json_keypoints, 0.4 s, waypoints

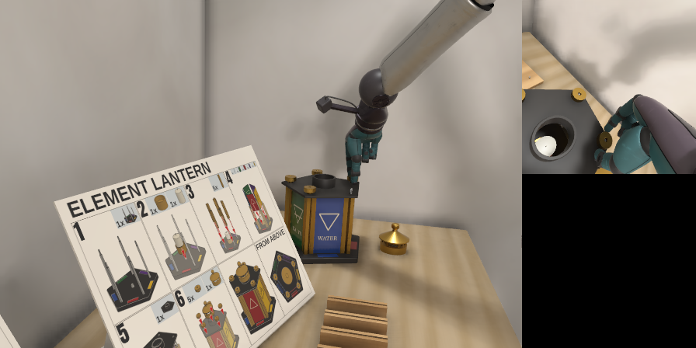R 451 -284 965, 0 0 -100, 20 -98 0, 19, tips 16 21 124, 16 64 126, 7 44 72, -10 41 64, -21 40 58. Base. Camera 432 821 1255, 20 -94 -26, -98 -21 3
{"arm": {"points": [450.4, -283.6, 1084.7, 447.0, -264.6, 964.7, 454.7, -302.5, 964.7], "thumb": [15.6, 20.6, 123.9], "index": [15.7, 64.5, 126.0], "middle": [6.7, 44.2, 71.9], "ring": [-9.8, 41.0, 64.3], "little": [-21.2, 40.2, 58.2]}, "base": [0.0, 0.0, 0.000]}

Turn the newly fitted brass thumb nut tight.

{"arm": {"points": [450.3, -283.7, 1085.6, 448.7, -273.8, 965.6, 452.9, -293.4, 965.6], "thumb": [14.6, 27.9, 124.4], "index": [15.4, 59.7, 124.6], "middle": [6.1, 43.9, 73.8], "ring": [-9.8, 40.1, 65.7], "little": [-21.1, 39.4, 59.0]}, "base": [-0.1, -0.1, 0.000]}
